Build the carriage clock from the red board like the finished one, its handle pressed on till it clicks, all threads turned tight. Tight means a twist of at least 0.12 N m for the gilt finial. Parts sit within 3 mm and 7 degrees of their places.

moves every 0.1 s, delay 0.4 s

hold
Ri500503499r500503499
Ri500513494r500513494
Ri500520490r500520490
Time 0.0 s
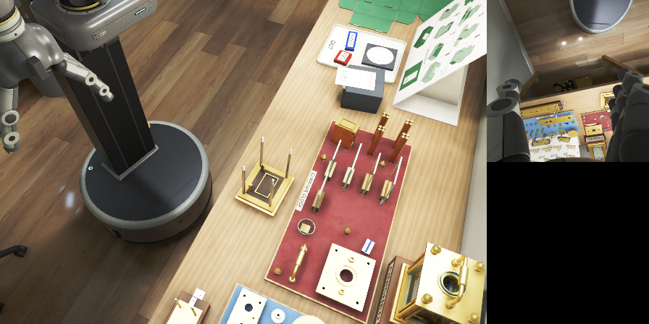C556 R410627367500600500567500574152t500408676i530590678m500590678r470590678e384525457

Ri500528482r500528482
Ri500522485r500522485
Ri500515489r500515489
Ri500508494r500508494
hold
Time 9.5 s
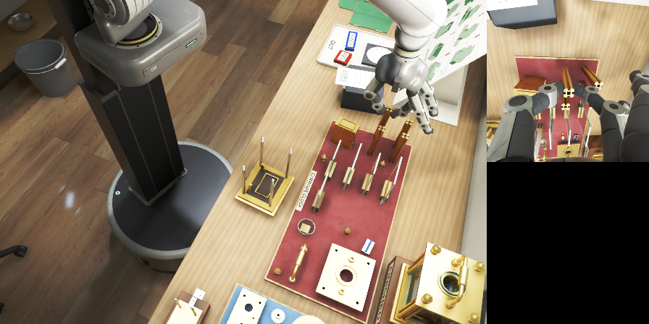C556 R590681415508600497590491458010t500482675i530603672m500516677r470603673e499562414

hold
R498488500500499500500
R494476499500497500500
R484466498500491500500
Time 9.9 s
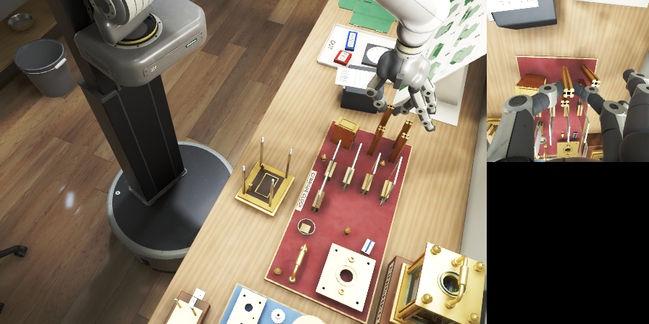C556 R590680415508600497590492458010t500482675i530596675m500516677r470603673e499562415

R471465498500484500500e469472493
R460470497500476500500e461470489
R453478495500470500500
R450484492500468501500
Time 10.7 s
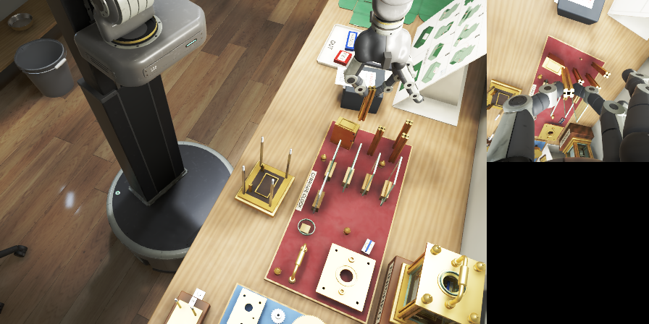C556 R568661412510600500599490506010t500483675i530596676m500516677r470603673e475543410

R457487471500468502500
R460487467501469502500e467496489
R464488463501471501500e469499487
R467490463500479501500e475499491
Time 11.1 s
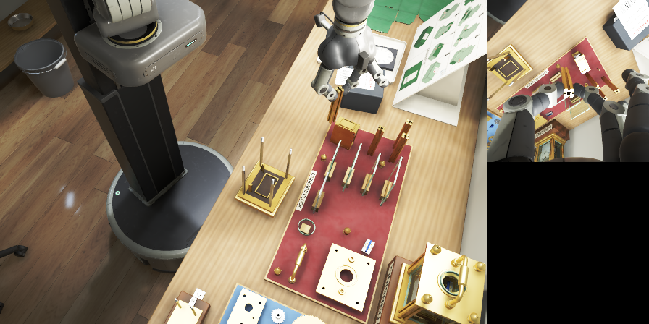C556 R547655404509600504584490554010t500483675i530596676m500516677r470603673e456535408

R472493468500487501500e481499495
R481500478500493501500
R489505486
R495505493
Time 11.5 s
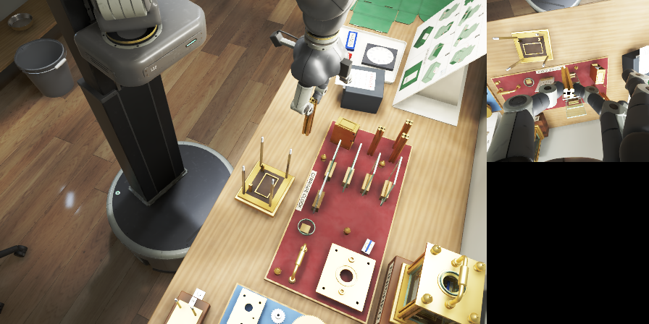C556 R530650389505600507555491583010t500483675i530596676m500516677r470603673e442534404

hold
hold
hold
R499501500
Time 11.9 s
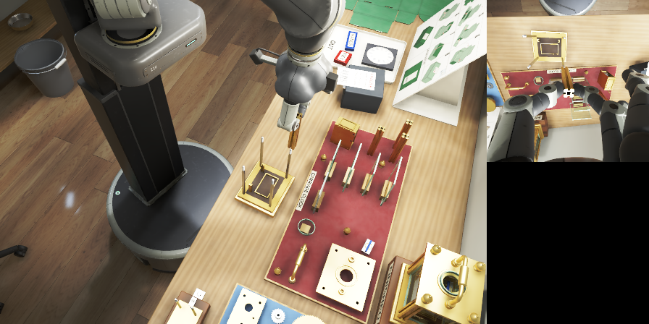C556 R524651382504600508550491586010t500483675i530596676m500516677r470603673e439534402

R499503500
R499504500
R500505500
R500505500
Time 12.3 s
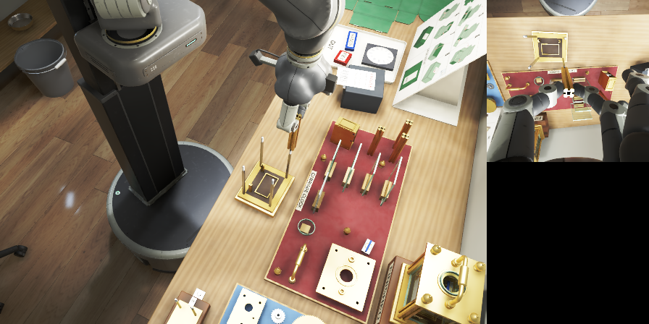C556 R524651382504600508550491586010t500483675i530596676m500516677r470603673e439534403

R500505500
hold
hold
hold
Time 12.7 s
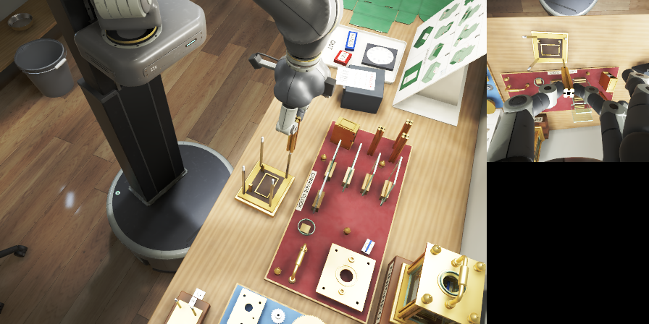C556 R524653382504600508550491586010t500483675i530596676m500516677r470603673e439535401

R499505500
R499513500
R500521500
R501528500
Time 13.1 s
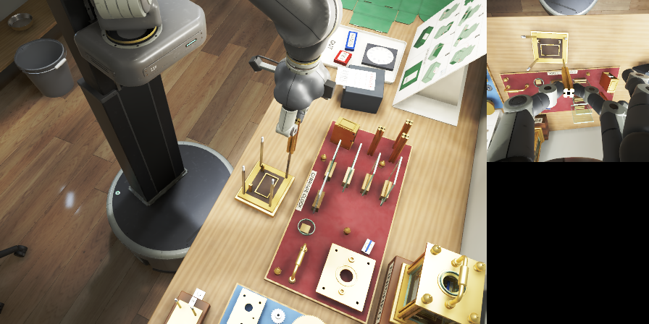C556 R524654382504600508550491586010t500483675i530596676m500516677r470603673e440535401

R500534500
R499537500
R500535500500500499500
R500532500
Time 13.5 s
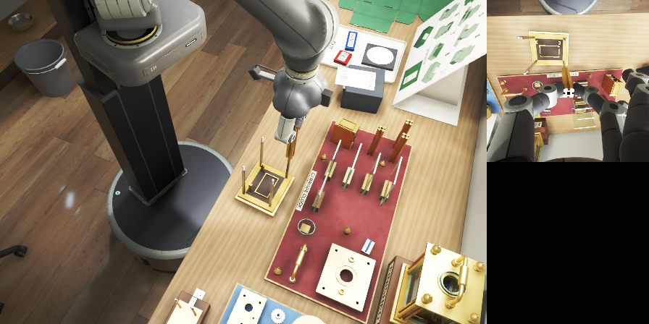C556 R524661382504600508550491586010t500482675i530596676m500516677r470603673e441537398

R500525500
R500518500
R500510500
R500505500
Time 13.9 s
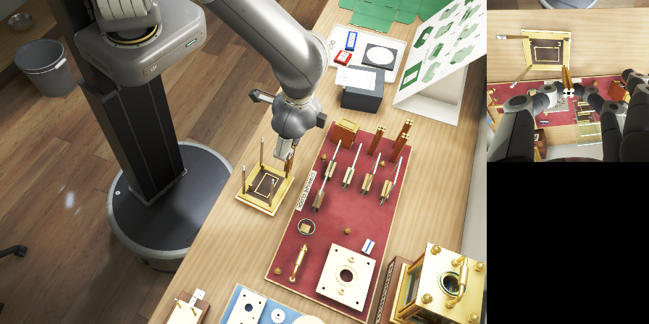C556 R524677382504600508550491586010t500483675i530596676m500516677r470603673e447543391

R499502500
hold
hold
R500501500t500517493i500499501m500474487r500504498
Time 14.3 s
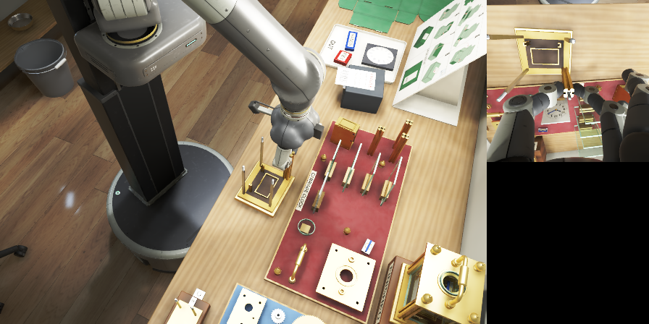C556 R524685382504600508550491586010t500483675i530596676m500516677r470603673e450547387

Rt500506498i500499500m500491497r500501499
R500500500t500499500i500500499m500501500r500501500
Rt500498500i500501500m500502500r500499501
Rt500497500i500501500m500502500r500496503
Rt500496500m500503500
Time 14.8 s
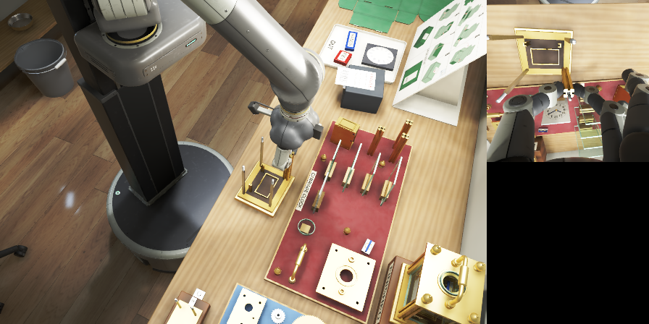C556 R524685382505600508550491586010t500483675i530596676m500516677r470604673e450548387

Rt500493500i500513493m500505500r500510493
Rt500495500i500519489r500510493
Ri500523486r500518487
Ri500516489r500513491
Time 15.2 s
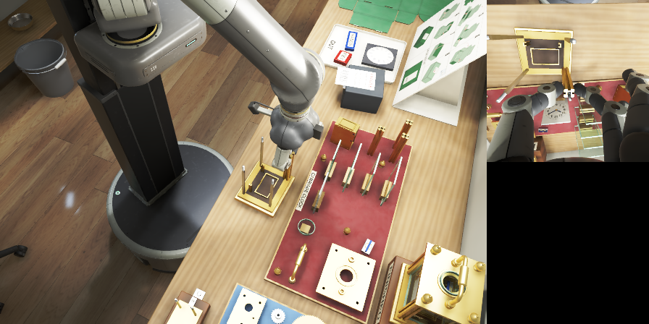C556 R524685382505600508550491586016t500480675i530596676m500519678r470603674e450548387

Ri500510492r500512491
Ri500505495r500515488
R500498500i500503497r500511491
R500489500i500505496
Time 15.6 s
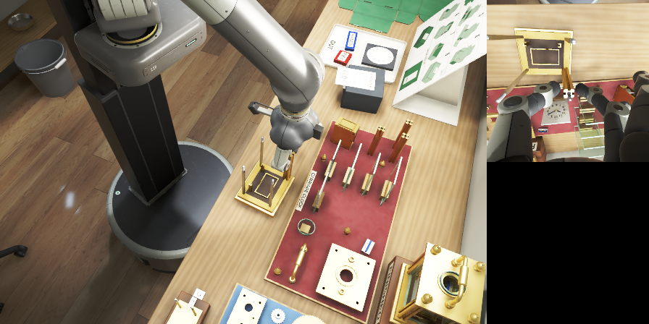C556 R524685382505600508550491586025t500475675i530613666m500523678r470607671e450548387

R500479500i500505496
R503472501i500504496
R509469503
R521474507500499501500e504497506
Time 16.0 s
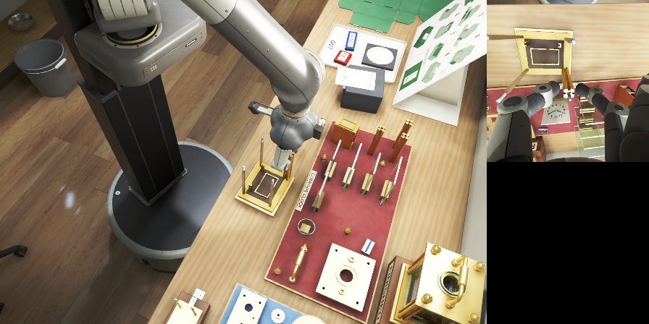C556 R524684382504600508550491586026t500474675i530620661m500524678r470622659e449547388

R532482511500498501500i500504496
R541492515501498500500
R546498516500498500500
R546503516500498500500
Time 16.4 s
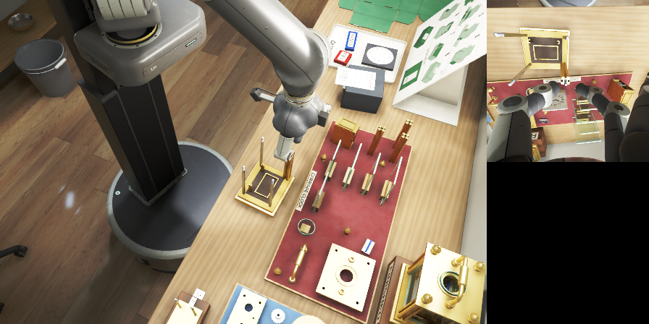C556 R526673382505600508550491586026t500474675i530622659m500524678r470625657e447542392

R546506517500498499500
R545508516499498499500
R545508516499498499500
R545509516500498499500
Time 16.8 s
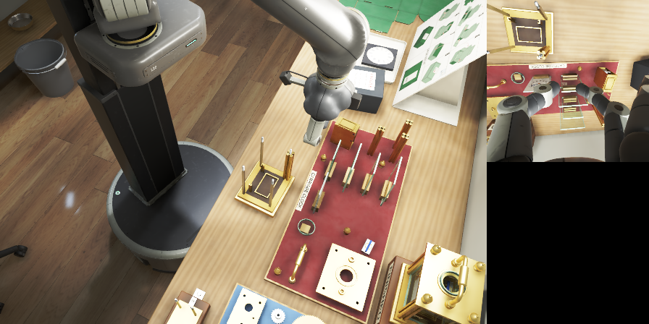C556 R543668388504600508547491588026t500474675i530622660m500524678r470625657e457546391

R545510516500497499500
R541511514
R535511512
R523512508
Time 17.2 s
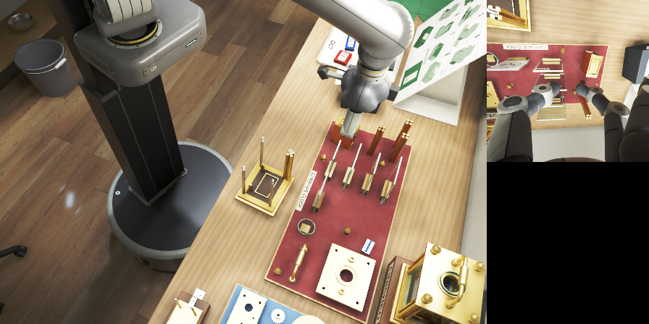C556 R566672397503600508544491589026t500474675i530622659m500524678r470625657e478558392

R512511504
R505506501
R501502500
hold
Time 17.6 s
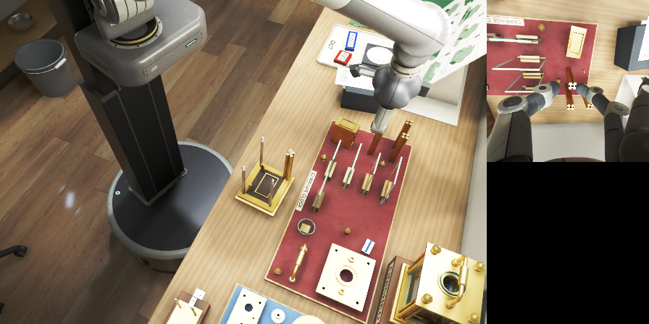C556 R581677402503600508542491590026t500474675i530622659m500524678r470625657e489566395

hold
hold
hold
R499504500
